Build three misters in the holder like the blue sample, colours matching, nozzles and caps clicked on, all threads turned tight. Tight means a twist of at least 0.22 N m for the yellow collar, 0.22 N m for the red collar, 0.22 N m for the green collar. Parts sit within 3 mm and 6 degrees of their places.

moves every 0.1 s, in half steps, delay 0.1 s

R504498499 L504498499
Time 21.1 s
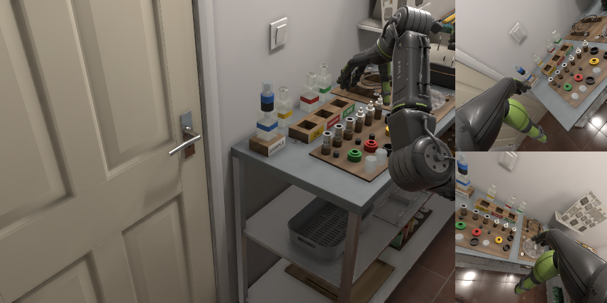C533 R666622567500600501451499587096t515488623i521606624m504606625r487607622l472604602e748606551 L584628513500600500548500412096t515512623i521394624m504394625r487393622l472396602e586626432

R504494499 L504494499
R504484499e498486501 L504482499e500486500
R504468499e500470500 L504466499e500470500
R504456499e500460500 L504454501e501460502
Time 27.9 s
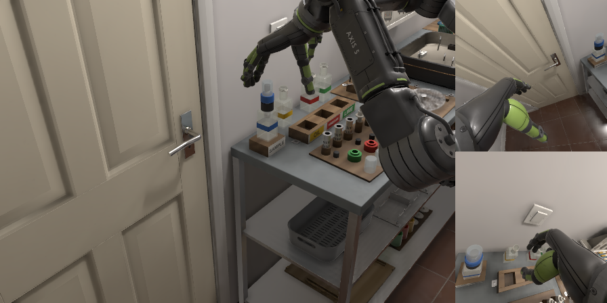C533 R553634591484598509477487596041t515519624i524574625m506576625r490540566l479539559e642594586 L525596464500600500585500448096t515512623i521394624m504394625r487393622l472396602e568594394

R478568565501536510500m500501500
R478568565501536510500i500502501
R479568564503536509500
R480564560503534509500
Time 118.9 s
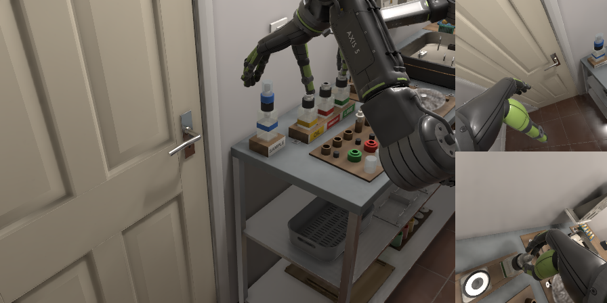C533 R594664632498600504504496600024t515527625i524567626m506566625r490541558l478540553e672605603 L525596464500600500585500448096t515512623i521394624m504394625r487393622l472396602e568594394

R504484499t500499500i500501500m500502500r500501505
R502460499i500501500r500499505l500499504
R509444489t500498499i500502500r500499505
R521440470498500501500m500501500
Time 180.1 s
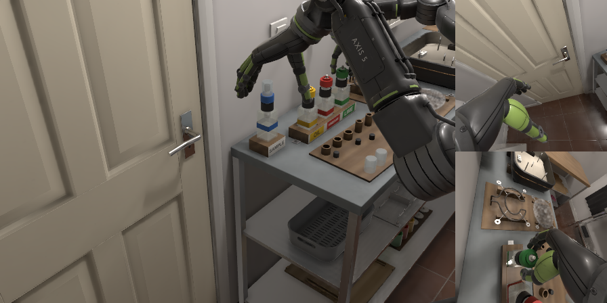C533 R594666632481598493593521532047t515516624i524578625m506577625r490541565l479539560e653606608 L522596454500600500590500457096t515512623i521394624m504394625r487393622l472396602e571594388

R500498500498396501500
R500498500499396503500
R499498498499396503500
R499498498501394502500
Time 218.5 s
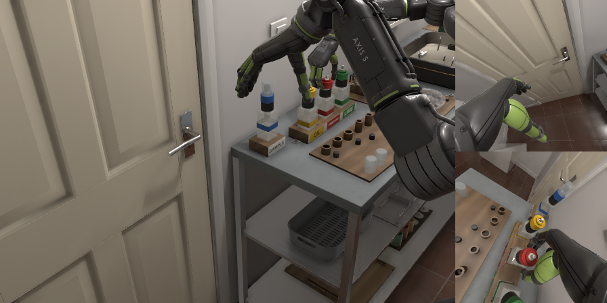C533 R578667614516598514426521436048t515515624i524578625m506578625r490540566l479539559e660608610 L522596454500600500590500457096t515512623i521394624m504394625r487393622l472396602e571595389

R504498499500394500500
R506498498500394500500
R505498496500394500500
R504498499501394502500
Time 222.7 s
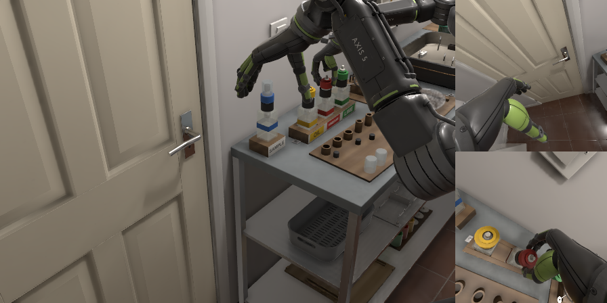C533 R578667614512598483443521580036t514521624i524572625m506571625r490540561l479539555e664607610 L522596454500600499590500457096t515512623i521394624m504394625r487393622l472396602e571594389

R504498499501606497500m500489497r500501497l500501498
R504498499499606498500
R504498499499606498500t503522494l500501499
R503498497499606498500e439498476
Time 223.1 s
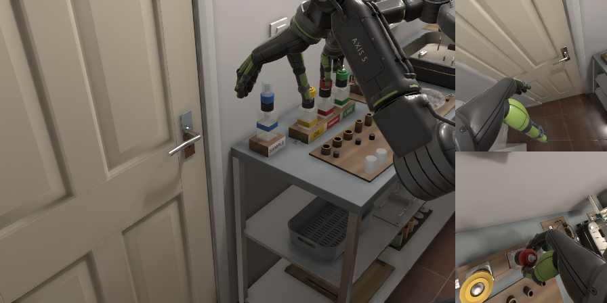C533 R577667614496598479518521596036t515521624i524572626m506571625r490541557l479540552e652605607 L522596454500600500590500457096t515512623i521394624m504394625r487393622l472396602e571594389

R503498497499606498500r499501499l500501499
R503498497502606499500
R503498497502606499500
R503498497500604500500i498488497r500502499l500501500
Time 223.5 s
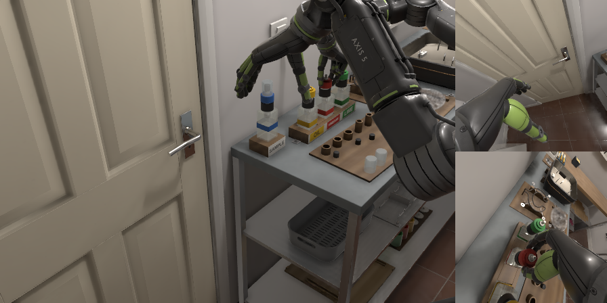C533 R577667614483598489582521554036t515522624i524573626m506571625r490541556l478541551e641606602 L522596454500600500590500457096t515512623i521394624m504394625r487393622l472396602e571594388

R501498497500604500500
R501498497500606500500
R502498499500606500500
R502498499501604502500e498510501
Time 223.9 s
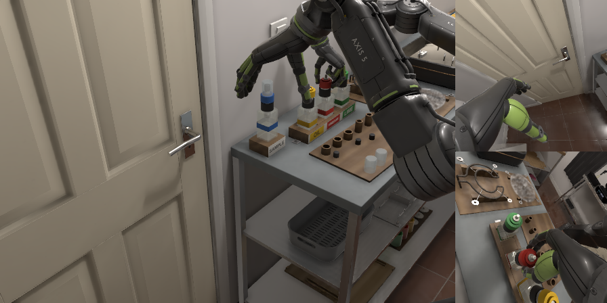C533 R577667614480598505596520479036t515522624i524573625m506571626r490543556l478542551e634610600 L522596453500600500590500457096t515512623i521394624m504394625r487393622l472396602e571594388

R502498499501604502500
R502498499501606502500
R500498500500606500500
R501498502500606500500
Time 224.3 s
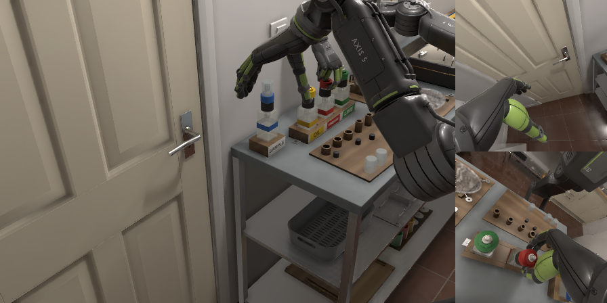C533 R577667614490598518551520416036t515522624i524573625m506571626r490543556l478542551e636612601 L522596453500600500590500457096t515512623i521394624m504394625r487393622l472396602e572594388

R503498501503604501500
R503498501503604501500e566488526
R501498502503606501500
R501498502503606501500
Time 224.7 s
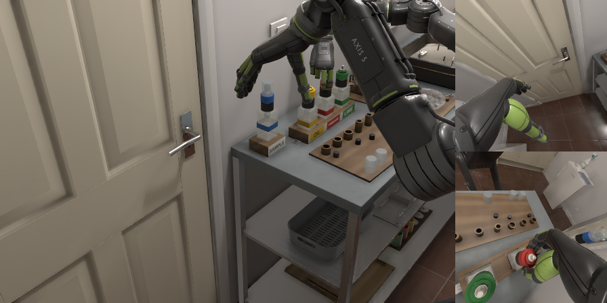C533 R577667614506598520476521405036t515522624i524573625m506571626r490543556l478542551e648611607 L522596454500600500590500457096t515512623i521394624m504394625r487393622l472396602e572594388

R503498501503606501500
R503498501502606499500
R503498501500582500500t502511498i499494499m500494498
R502498499501538502500t499500500i500499500m500499500
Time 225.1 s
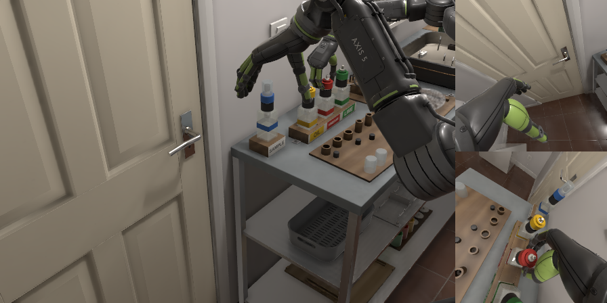C533 R577667614519598510415521452036t515522624i524573625m506571626r490543556l478542551e661608610 L522596454500600500590500457096t515512623i521394624m504394625r487393622l472396602e571594388

Rt500498500i500502500m500502500
Rt500496500i500504500m500504500
Rt501495500i500506500m500506500r500499502l500499501
Ri500505500m500506500r500496503l501498505
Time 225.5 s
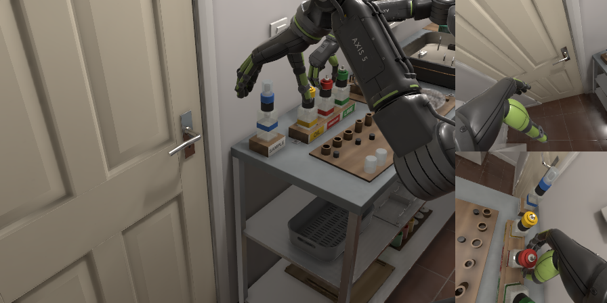C533 R577667614519598506408520467041t514519624i524575626m506574626r490543556l478542551e664608611 L522596454500600500590500457096t515512623i521394624m504394625r487393622l472396602e571594388

Rt500498500i500502500m500503500r500499505l500499503
Ri500499500r500499503l501498505
Rt500501500m500499500r500501505l501499504
hold
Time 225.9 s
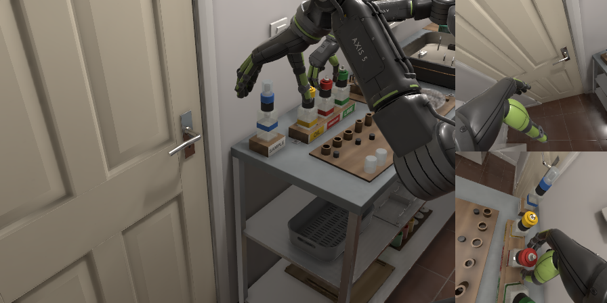C533 R577667614520598507408521467049t515515624i524579626m506579626r490541560l478540555e664608610 L522596454500600500590500457096t515512623i521394624m504394625r487393622l472396602e571594388

Rr500501503
Rr500500502l500500502
hold
R504498499500476500500
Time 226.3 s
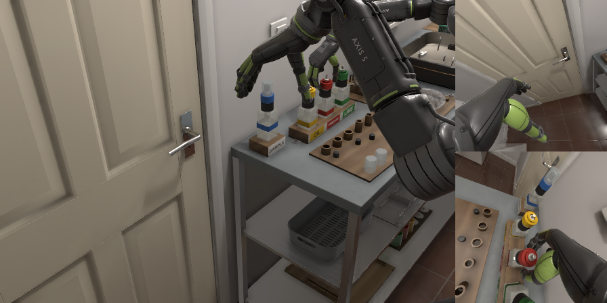C533 R577667614520598507408521467047t515516625i524578626m506578626r490541565l479539559e664608610 L522596454500600500590500457096t515512623i521394624m504394625r487393622l472396602e571594388

R504498499500434500500r500499501
R504498499500406500500
R503498497501396502500
R503498497501394502500e432506481
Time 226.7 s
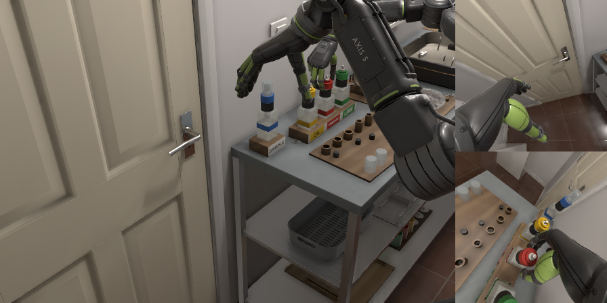C533 R577667614514598516437521425047t515516625i524578626m506578626r490540566l479539560e658610610 L522596454500600500590500457096t515512623i521394624m504394625r487393622l472396602e571594388

R503498497500394500500
R506498498500394500500
R506498498500394500500
R504498501500394500500
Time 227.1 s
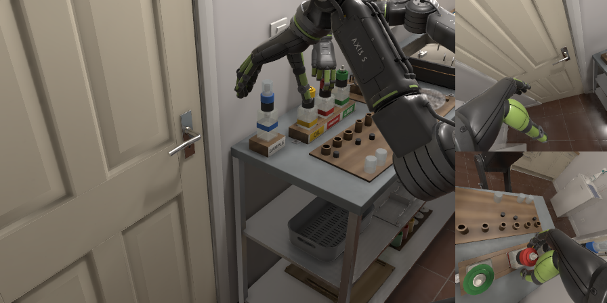C533 R577667614498598520510520403047t515516625i524578626m506578626r490540566l479539560e644612605 L522596454500600500590500457096t515512623i521394624m504394625r487393622l472396602e571594388

R504498501501394502500
R504498501501394502500
R504498501502396499500
R505498503502396499500
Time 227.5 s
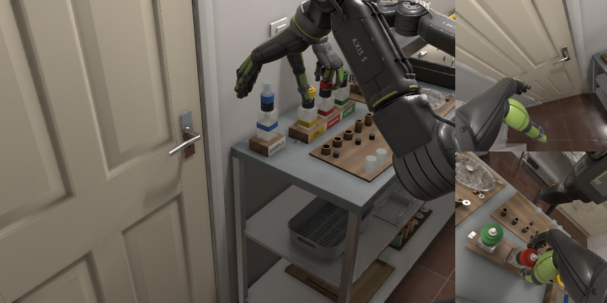C533 R577667614483598512577521440047t515516625i524578626m506578626r490540566l479539560e635612601 L522596454500600500590500457096t515512623i521394624m504394625r487393622l472396602e571594388

R503498501500394500500e503480495
R503498503500394500500
R503498503500394500500
R503498501498396501500
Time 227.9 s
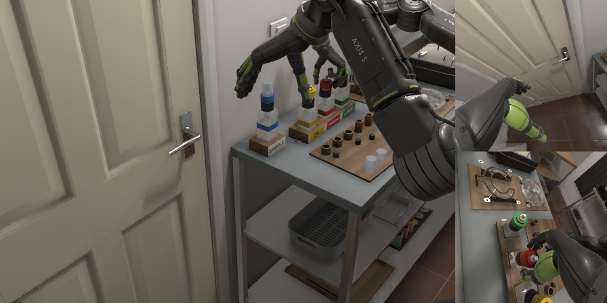C533 R577667614480598497597521514047t515516625i524578626m506578626r490540566l479539560e636608600 L522596453500600500590500457096t515512623i521394624m504394625r487393622l472396602e572594388

R501498502498396501500
R501500502501396502500
R501498502501396502500e546488518
R502498499500396500500
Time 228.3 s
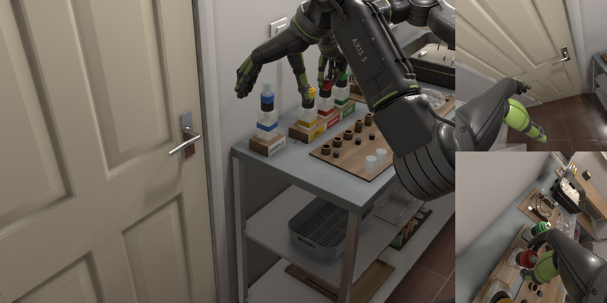C533 R577667614488598483557521579047t515516625i524578626m506578626r490540566l479539560e644606604 L522596453500600500590500457096t515512623i521394624m504394625r487393622l472396602e572594388

R499498498498394501500
R500500500498394501500
R500498500499396503500
R499498498499396503500e551512514
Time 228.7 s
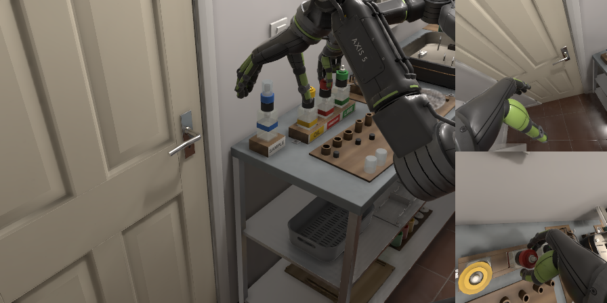C533 R577667614504598479483521596047t515516625i524578626m506578626r490540566l479539560e655606608 L522596453500600500590500457096t515512623i521394624m504394625r487393622l472396602e571594388

R501498497501394502500
R501498497501396502500
R501498497498398501500
R502496499499418503500
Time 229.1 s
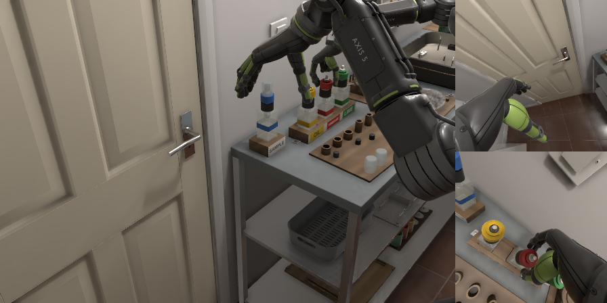C533 R577667614518598488419521555047t515516625i524578626m506578626r490540566l479539560e665609611 L522596454500600500590500457096t515512623i521394624m504394625r487393622l472396602e571594389

R502498499499460503500
R502498499500490500500
hold
hold
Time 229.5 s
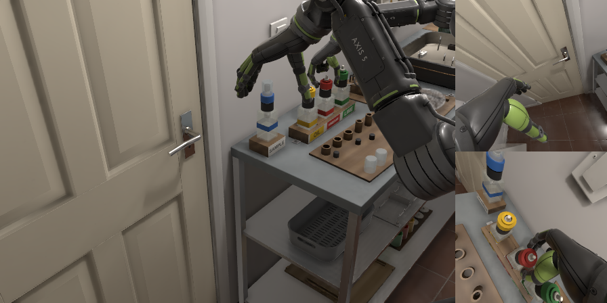C533 R577667614520598493407521531047t515516625i524578626m506578626r490540566l479539560e668611612 L522596454500600500590500457096t515512623i521394624m504394625r487393622l472396602e571594389

hold
R501498497t500501500i500499500m500499500
R501498496t500507499i499496499m500496499l500500499
Rt500505500i500495500m500495500
Rt500505500i500495500m500495500
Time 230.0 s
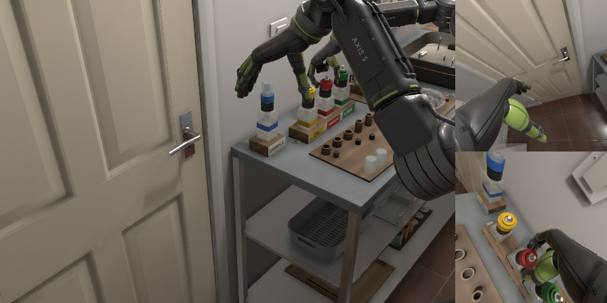C533 R577667614520598493407521531045t515517624i524577625m506577626r490540566l478539560e667611612 L522596454500600500590500457096t515512623i521394624m504394625r487393622l472396602e571594389

Rt500498500i500501500m500495500l501500500
Rt501506499i499497499m500497499
R504500499t502520495i499491498m500492497r500500498l501500498
Rt502527493i499487498m500490496r500500497
Rt501521495i499490498m500491497l501500497
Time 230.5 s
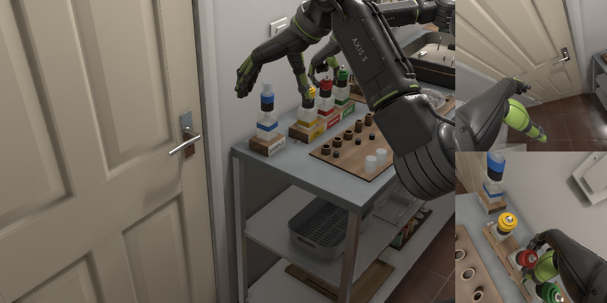C533 R577667614520598493407521531037t515521624i523573625m506573625r490540565l479539559e667611612 L522596454500600500590500457096t515512623i521394624m504394625r487393622l472396602e571594389

R502498499500506500500t502523494i499488498m500489497r500500497l500500497
R502498499500542500500r500500497e490486497
R504498499499580498500t503524493i498488497m500488496l500500498
R504498501499598498500t503527492i498487497m500487496r500500497l500501498
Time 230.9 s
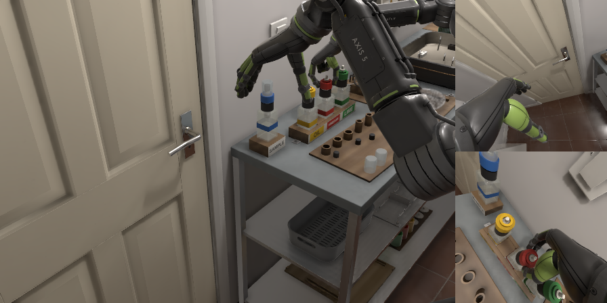C533 R577667614518598491412521543035t514522624i524573625m506572625r490540561l479539555e667610611 L522596454500600500590500457096t515512623i521394624m504394625r487393622l472396602e571594388

R504500501501604497500t504530490i498485496m500486495l500501498
R504498499501604497500t504533489i498483496m500484495r500501497l500501498e449480486
R504498499501604497500t504532489l500501498
R504498499499606498500
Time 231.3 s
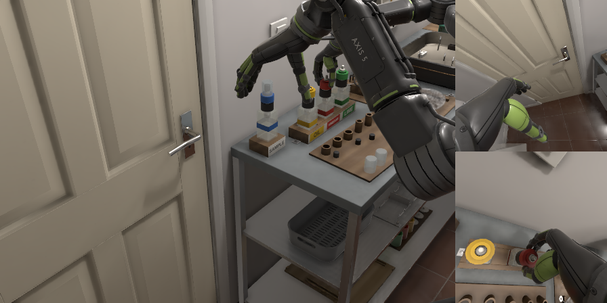C533 R577667614507598481466521592035t515523624i525572625m506572625r490540558l479540553e660606609 L522596454500600499590500457096t515512623i521394624m504394625r487393622l472396602e571594388

R503498497499606498500r499501499
R505498496499604498500e439494476
R503498497499604498500
R503498497499606498500m499484494r500501499l500501499
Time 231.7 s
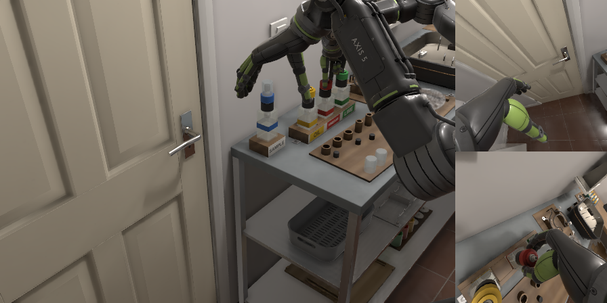C533 R577668614491598482542521588035t515523624i525573625m506572625r490541557l478541552e648605605 L522596454500600500590500457096t515512623i521394624m504394625r487393622l472396602e571594389

R503498495500606500500
R503498495500604500500
R503498497500600500500
R501498497500574500500
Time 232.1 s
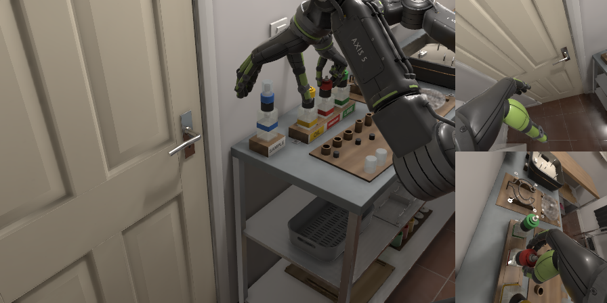C533 R577668614481598494593520532035t514523624i525573625m506573625r490542556l478542551e638607601 L522596454500600500590500457096t515512623i521394624m504394625r487393622l472396602e571595389

R501498497499544503500t509532489r500501500
R501496496499520503500t513531489m499482494
hold
R501498497t515532489
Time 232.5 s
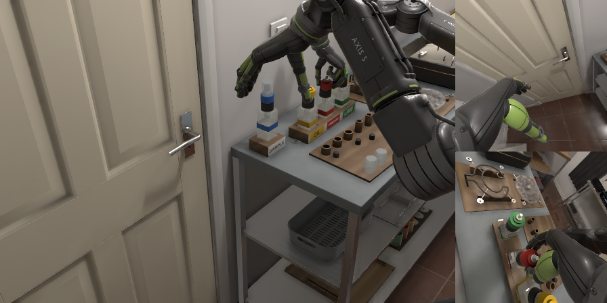C533 R577668614480598501598520495034t508524623i525572625m507574625r490543556l478542551e635609600 L522596454500600499590500457096t515512623i521394624m504394625r487393622l472396602e571595389

hold
hold
Rt515532488i496483495
Rt513526492i497487497m499486495
Rt505510498i499495499m500494498
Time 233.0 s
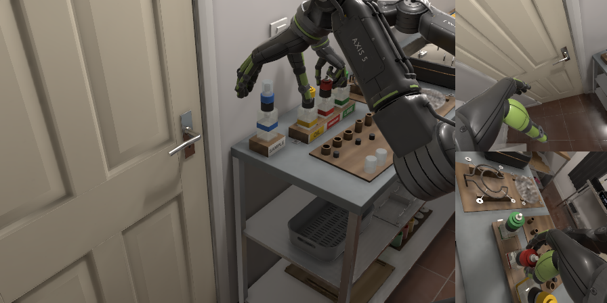C533 R577668614480598501598520495034t510524624i525572625m507573625r490543556l478542551e635609600 L522596454500600500590500457096t515512623i521394624m504394625r487393622l472396602e571595388

Rt500499500i500501500m500501500
Rt500497500i500503500m500503500
Rt500495500i500505500m500505500
R502498499500502500500t503492500i499507500m500507500r500498504l500499501
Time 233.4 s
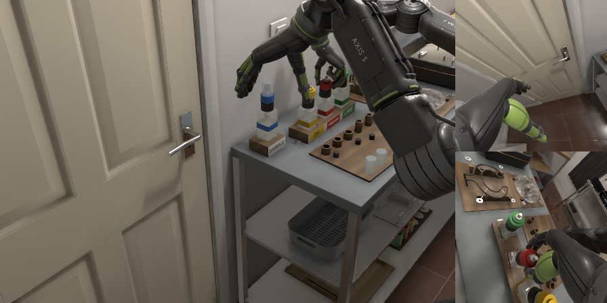C533 R577668614480598501598521495038t509521624i525574625m507575625r490543556l478542551e635609600 L522596454500600500590500457096t515512623i521394624m504394625r487393622l472396602e571595389

Rt504494500m500504500r500499504l501498505
Rt504497501i499501500m499500500r500497504l500498504
R504494501500496500500t503496501i499502500m499502500r500499505l501498506
R504474501500466500500m500502500r500499505
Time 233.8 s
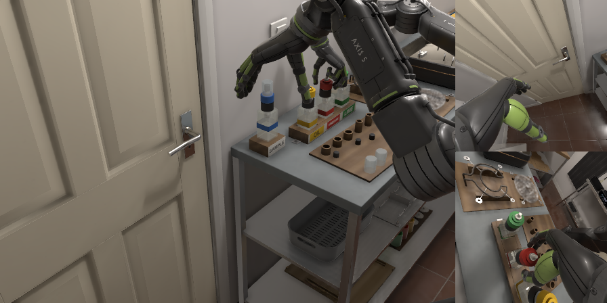C533 R577668613480598501598520494051t513515624i524580625m507581625r490541560l478540554e635609600 L522596453500600500590500457096t515512623i521394624m504394625r487393622l472396602e571595389

R503452501499430503500m500502500l501499504e514452497
R501440502499414503500i500501500r500500502e522442497
R501440502500412500500r500500502e525456500
R496462495500410500500r500500501e525474504
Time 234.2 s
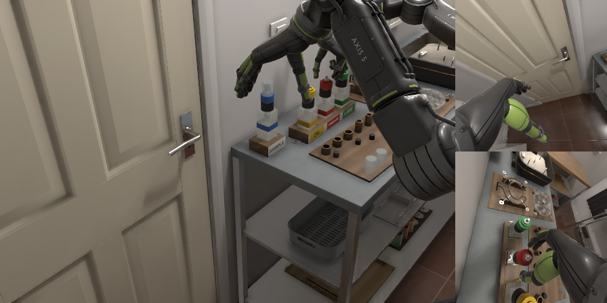C533 R577659614480598492591521535055t514512625i524582625m506582625r490540565l479539559e638601600 L522596454500600500590500457096t515512623i521394624m504394625r487393622l472396602e572594388

R487486487500410500500
R477498476500410500500
R468500467501410502500
R460498457499412503500
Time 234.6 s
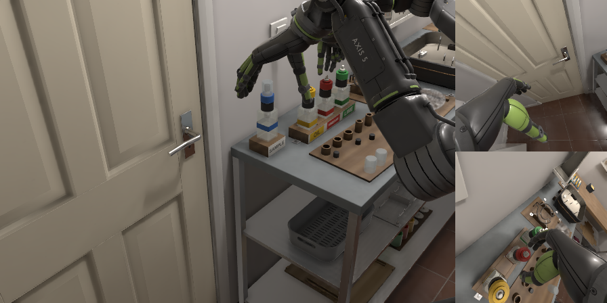C533 R574654610490598482548521585056t514512625i524582625m506582625r490540566l479539559e644597601 L522596453500600500590500457096t515512623i521394624m504394625r487393622l472396602e571594389

R456496451498412501500
R459498453500410500500
R462498456501410502500
R472500467499412503500
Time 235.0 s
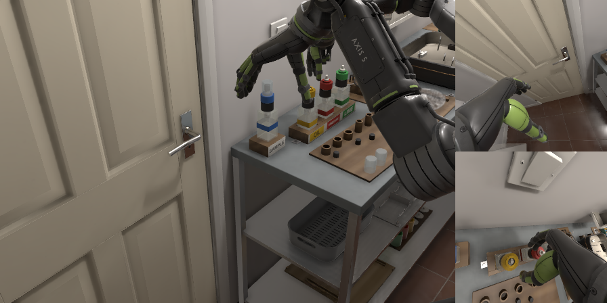C533 R565654600504598480483521596056t514512625i524582625m506582625r490540566l479539559e644598601 L522596453500600500590500457096t515512623i521394624m504394625r487393622l472396602e571594389

R482500477499412503500
R492498488499412503500
R499498496498410501500
R502498499498410501500
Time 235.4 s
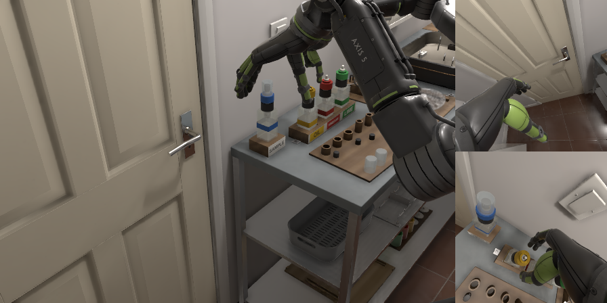C533 R560654595516598487426521564056t515512625i524582625m506582625r490540566l479539559e647601604 L522596453500600500590500457096t515512623i521394624m504394625r487393622l472396602e571594388

R502498499499416503500
R502498499499446503500
R502498499500480500500
R502498499500496500500
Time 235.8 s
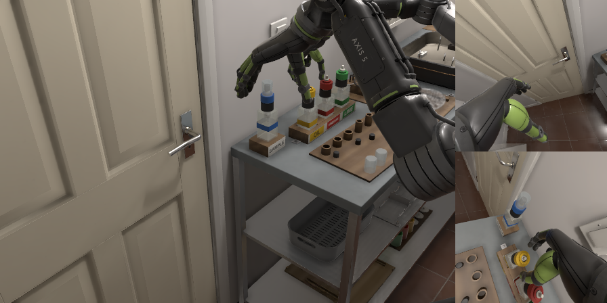C533 R560654595521598497403521514056t515512625i524582625m506582625r490540566l479539559e650606606 L522596454500600500590500457096t515512623i521394624m504394625r487393622l472396602e571595388

hold
hold
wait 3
R504498501
hold
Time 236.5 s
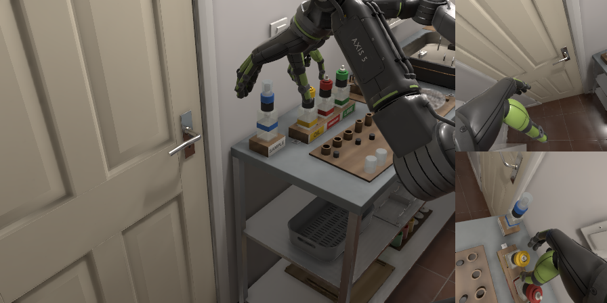C533 R560654595521598497403521512056t515512625i524582625m506582625r490540566l479539559e650606606 L522596454500600500590500457096t515512623i521394624m504394625r487393622l472396602e571594388

hold
hold
R504522501t501503500i500499500m500499500
R505544503t501509499i500496500m500496499r500500498l500501499e503510503
R505550503t501504500i500498500m500498500r500501500l500501500
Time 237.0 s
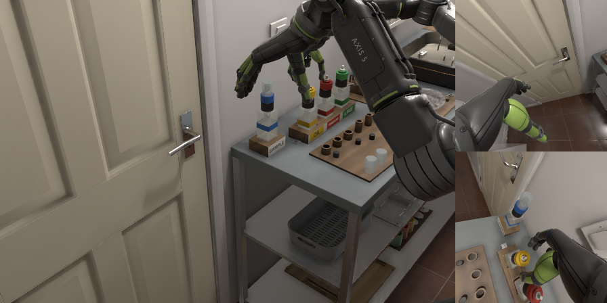C533 R560656595521598497403521512055t515512625i524582625m506582625r490540566l479539559e650607607 L522596453500600500590500457096t515512623i521394624m504394625r487393622l472396602e571594388

R504538501t500509499i499494500m500495500r500501498l500501498
R504524499t500501500i500499500m500499500r500500501l500500501
R502508499t500508499i500495500m500496500r500500499l500500499
Rt500496500i501500500m500500501r500499501l500500501
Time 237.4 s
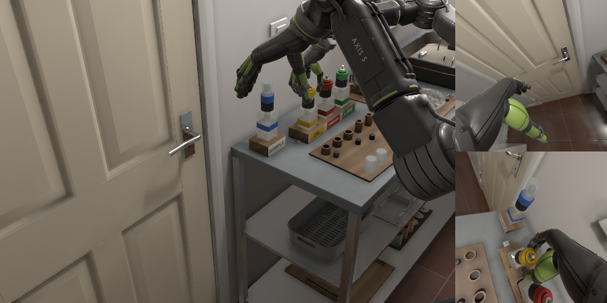C533 R561665595521598497403521512042t515520624i523577625m506578625r490541565l479540558e650610607 L522596454500600500590500457096t515512623i521394624m504394625r487393622l472396602e571594388

Rr500500501l500500501
Rt500497500m500495500
Rt500499500
Ri499500500m500494499
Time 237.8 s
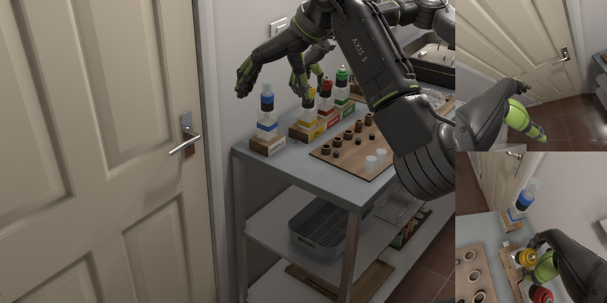C533 R561666595521598497403521512044t515518624i524577625m506576626r490540566l478539559e650610607 L522596453500600500590500457096t515512623i521394624m504394625r487393622l472396602e571594388

Rm500495500
Rm501500500
Rt500508500i500496500m500497499r500500499l501500499
Rt501517498i500492499m500494498r500500497l501500497
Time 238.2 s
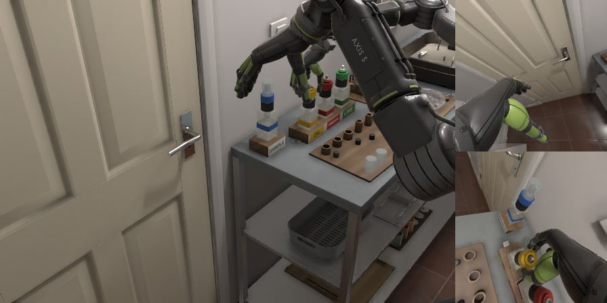C533 R561666595521598497403521512042t515517624i523577625m507572626r490540566l478539560e650610607 L522596453500600500590500457096t515512623i521394624m504394625r487393622l472396602e571594388

Rt501522495i499489498m499490496
R503498501500506500500t501518495m499489496r500500497
R504498501500542500500t501520495i499489498m499486496r500500497l500500498
R504498501502580499500t501513498i500493499m500489498l501500498
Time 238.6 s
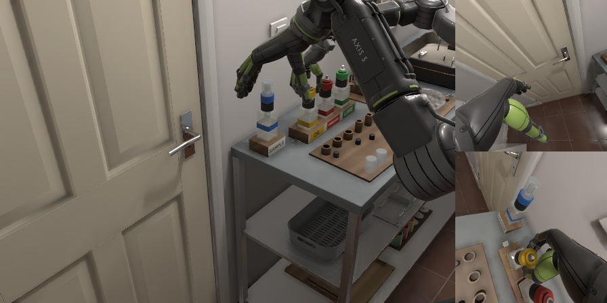C533 R561666596521598496404521518036t515522624i523573625m506572625r490540563l479539557e650610607 L522596454500600500590500457096t515512623i521394624m504394625r487393622l472396602e571594388

R504498501501600497500r500500497l501501498
R504498499499604498500t501515497i499493499m500490497r500500497l500501498
R504498499500606500500t501518496i499493499m500489496l500500498
R504498501502606499500t502521495i499492499m500488496r500501497l500500498e447480469
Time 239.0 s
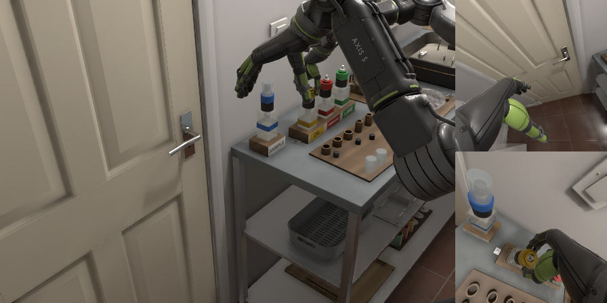C533 R561666595512598483442521578036t515521624i524572625m506571626r490540559l479540554e646606605 L522596453500600500590500457096t515512623i521394624m504394625r487393622l472396602e571594388

R504498501501606497500i499491498l500501498
R504498499499606498500t502521495
R504498499499606498500r499501499l500501499
R504498499499606498500
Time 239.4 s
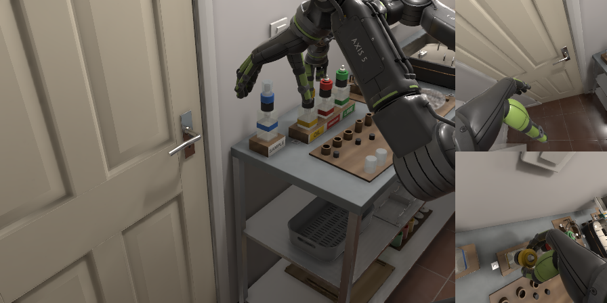C533 R561666596496598479516521596035t515521624i524572625m507571626r491541557l479541552e635603599 L522596453500600500590500457096t515512623i521394624m504394625r487393622l472396602e571594388

R503498497499606498500
R503498497500606500500r500501499
R505498496500606500500e456506464
R504498499500606500500
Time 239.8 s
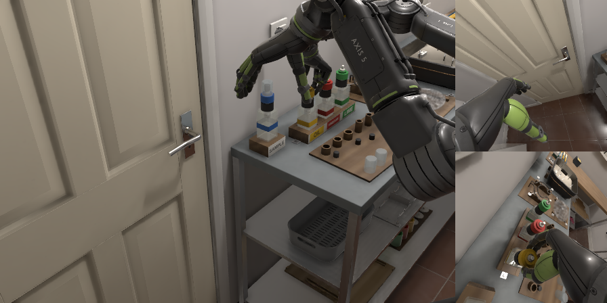C533 R560666595483598488581521555035t515521624i524572625m507571625r490542556l478542551e625606592 L522596453500600500590500457096t515512623i521394624m504394625r487393622l472396602e571594388

R502496499500606500500
R504498499500604500500t502519496i499493499m499489497r500501500l500500499
R503498497500604500500t502515497i499495499m499491497
R504498499500606500500
